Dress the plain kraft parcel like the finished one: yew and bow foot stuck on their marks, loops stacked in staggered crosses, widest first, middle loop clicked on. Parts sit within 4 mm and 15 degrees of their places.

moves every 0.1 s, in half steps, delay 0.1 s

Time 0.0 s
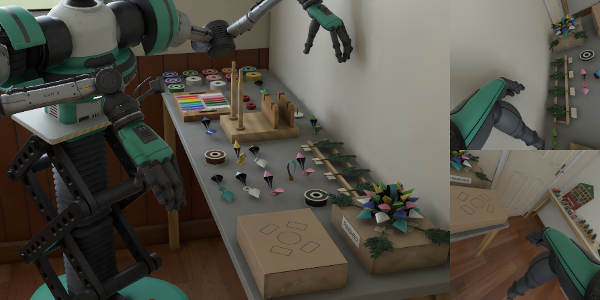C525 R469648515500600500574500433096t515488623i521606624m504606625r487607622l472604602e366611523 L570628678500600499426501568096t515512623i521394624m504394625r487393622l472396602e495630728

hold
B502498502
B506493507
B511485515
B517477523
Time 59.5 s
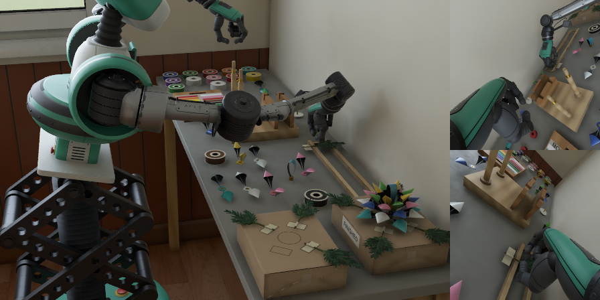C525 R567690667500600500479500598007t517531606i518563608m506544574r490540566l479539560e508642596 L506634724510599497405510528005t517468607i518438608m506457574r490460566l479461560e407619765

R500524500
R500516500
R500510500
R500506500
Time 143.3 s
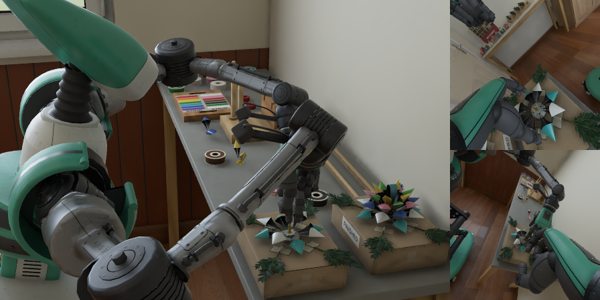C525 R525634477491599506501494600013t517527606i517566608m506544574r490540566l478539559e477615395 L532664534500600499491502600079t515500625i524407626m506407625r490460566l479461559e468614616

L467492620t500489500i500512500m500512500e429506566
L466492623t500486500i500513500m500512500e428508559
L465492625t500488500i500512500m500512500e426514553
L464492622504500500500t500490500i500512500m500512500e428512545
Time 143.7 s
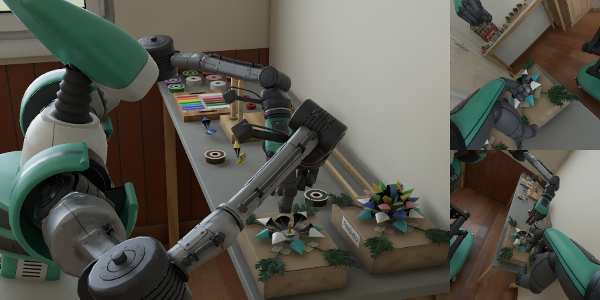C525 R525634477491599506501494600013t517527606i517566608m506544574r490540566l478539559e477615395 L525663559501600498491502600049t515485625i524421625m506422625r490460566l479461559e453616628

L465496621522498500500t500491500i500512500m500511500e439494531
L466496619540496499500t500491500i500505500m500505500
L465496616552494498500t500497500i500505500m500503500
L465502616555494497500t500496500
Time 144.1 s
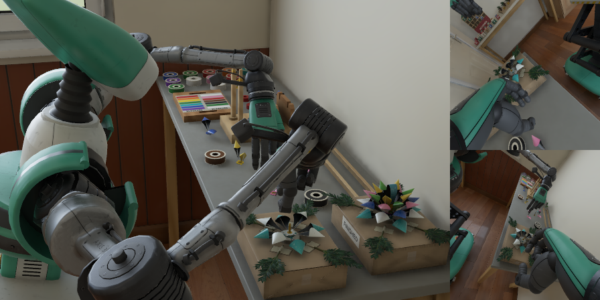C525 R525634477491599506501494600013t517527606i517566608m506544574r490540566l478539559e477615395 L518662585502599516489484598026t515474625i524433625m506434625r490460566l479461559e440614634

L466500617556494498500t500497499m500503499e458490509
L468500618555494500500t500498500m500501500e463492509
L466502617555494500500t500499500e463496509
L466506619555494500500
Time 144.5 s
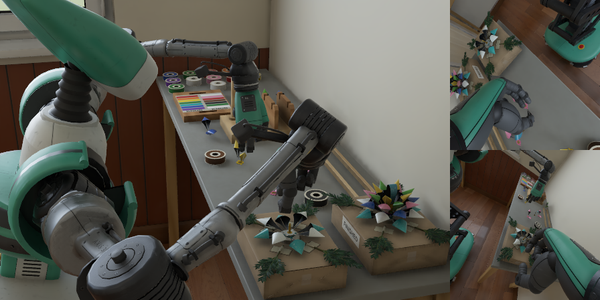C525 R525634477491599506501494600013t517527606i517566608m506544574r490540566l478539559e477615395 L511662610502586552485449585021t515472624i524435625m506436625r490460566l479461559e432614636

L466510619551494500500
L466518619544496501500
L467526620528498502500
L467532620
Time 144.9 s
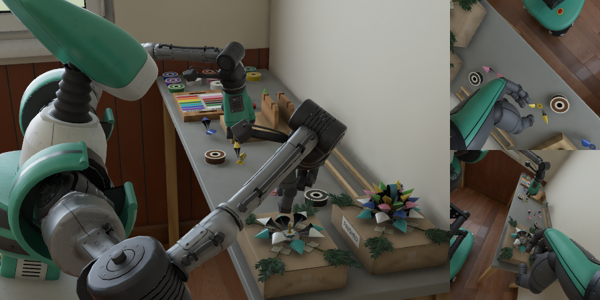C525 R525634477491599506501494600013t517527606i517566608m506544574r490540566l478539559e477615395 L503665636500565576482425564021t515471624i524435625m506435625r490460566l479461559e423618639

L466540619
L466544617
L467544615
L469544612
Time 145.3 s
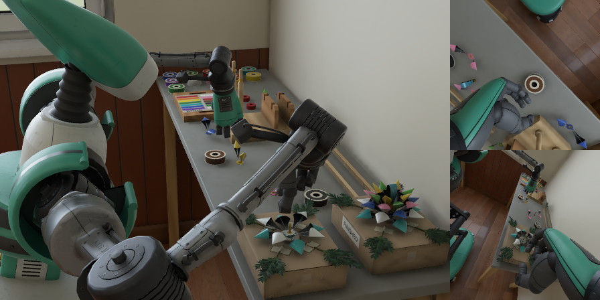C525 R525634477491599506501494600013t517527606i517566608m506544574r490540566l478539559e477615395 L496673660499563578483423562021t515471624i524435625m506435625r490460566l479461559e413624639

L473542598
L479536581
L489528557
L496522536
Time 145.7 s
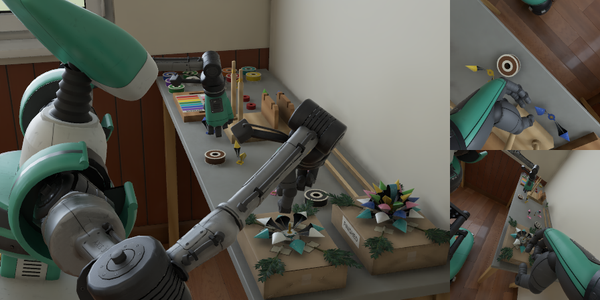C525 R525634477491599506501494600013t517527606i517566608m506544574r490540566l478539559e477615395 L491681680499563578483423562021t515471624i524435625m506435625r490460566l479461559e411626639

L501512516
hold
hold
hold
hold
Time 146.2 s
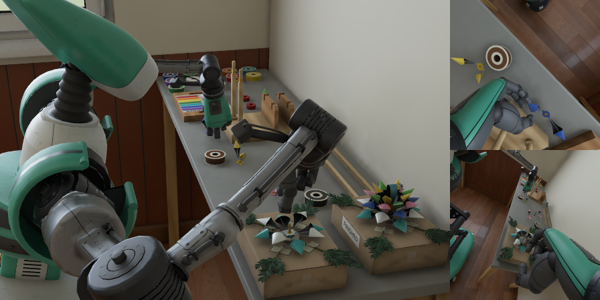C525 R525634477491599506501494600013t517527606i517566608m506544574r490540566l478539559e477615395 L491684683499563578483423561021t515471624i524435625m506435625r490460566l479461559e412626639

hold
L496512505500506500500
L491524509500510500500
L493528514
L498522519
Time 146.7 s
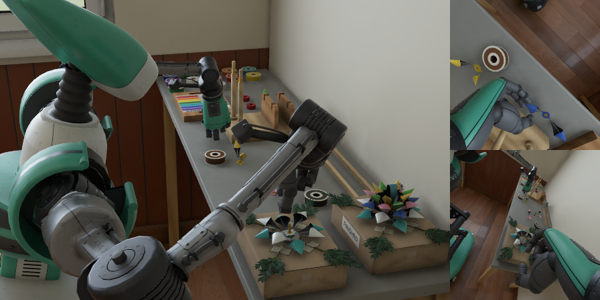C525 R525634477491599506501494600013t517527606i517566608m506544574r490540566l478539559e477615395 L490687684503562578485423562021t515471624i524435625m506435625r490460566l479461559e411627639

L500516518
L501512516
L501508512
L500506509
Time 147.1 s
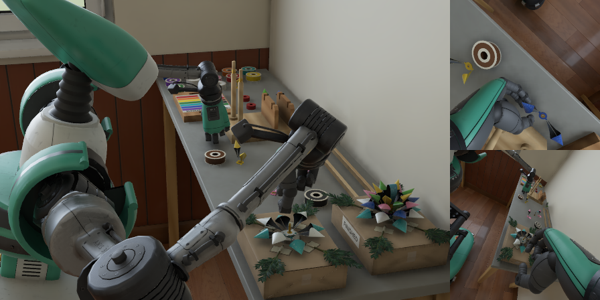C525 R525634477491599506501494600013t517527606i517566608m506544574r490540566l478539559e477615395 L490690688503562578485423562021t515471624i524435625m506435625r490460566l479461559e412627639

L499504506
hold
Lm501498500
Lt500497500i500503500m501502500
Lt500495500i500505500m500504500
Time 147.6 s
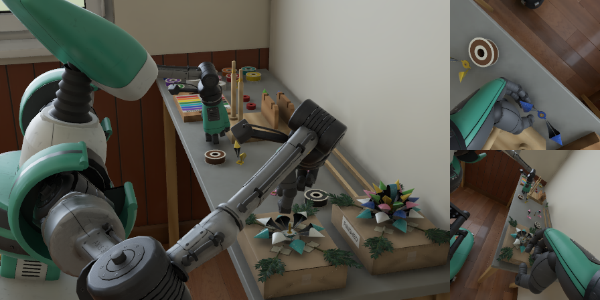C525 R525634477491599506501494600013t517527606i517566608m506544574r490540566l478539559e477615395 L491691689503563578485423562020t515471624i524436625m506437625r490460566l479461559e413627639

Lt500495500i500505500
Lt500495500i500505500m500504500
Lt500495500i500505500m500504500
Lt500497500i500506500m500504500
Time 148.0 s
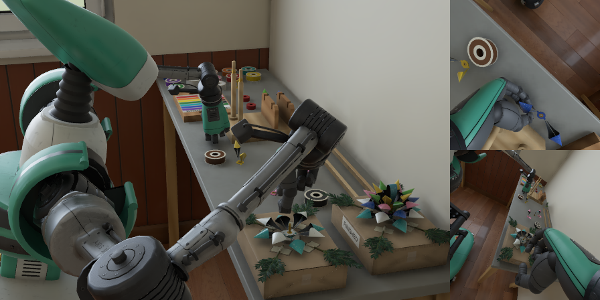C525 R525634477491599506501494600013t517527606i517566608m506544574r490540566l478539559e477615395 L490691689503562578485423562009t515466625i524441626m506442625r490460566l479461559e413627639

Lt500497499i500502499m500500499
Lr500500499l500500499
Li499500499
Lm500501500r500500498l500500498
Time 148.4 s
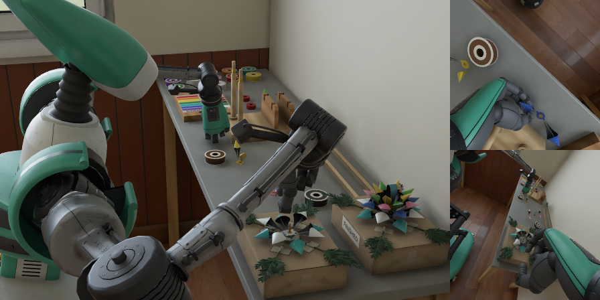C525 R525634477491599506501494600013t517527606i517566608m506544574r490540566l478539559e477615395 L490691689503562578485423562008t515466625i524442625m506442625r490460565l479461559e413627639

hold
hold
L499478497
L502456492500498500500
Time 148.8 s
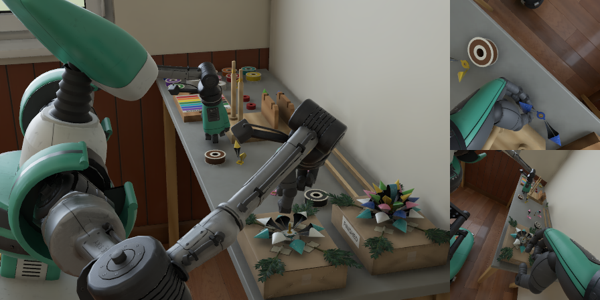C525 R525634477491599506501494600013t517527606i517566608m506544574r490540566l478539559e477615395 L490691689503562578485423562008t515465625i524442626m506442625r491460564l479461557e412627639

L510438474500484500500
L517432450500466500500
L526428426500450500500
L531434411500442500500
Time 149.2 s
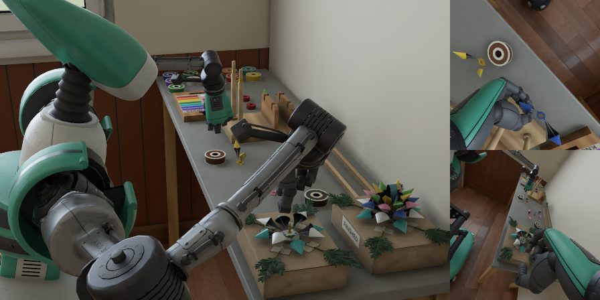C525 R525634477491599506501494600013t517527606i517566608m506544574r490540566l478539559e477615395 L492678682490563577475423559008t515465625i524442626m506442625r491460564l479461557e416624639

L534448405500442500500e557472496
L533462407500444500500
L532476409500438500500
L531486406500430500500
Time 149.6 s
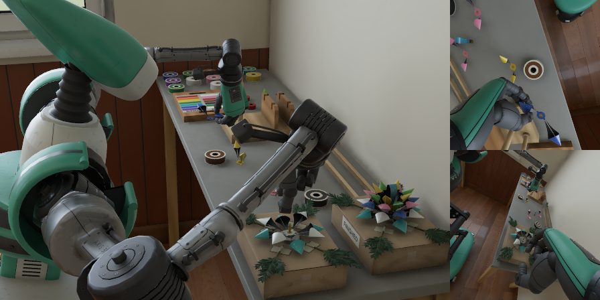C525 R525634477491599506501494600013t517527606i517566608m506544574r490540566l478539559e477615395 L498668662460563567454423544008t515465625i524442626m506442625r491460564l479461557e428619638

L535490399500428500500
L535488393501430498500e566478478
L535490388500430500500
L534488388500430500500
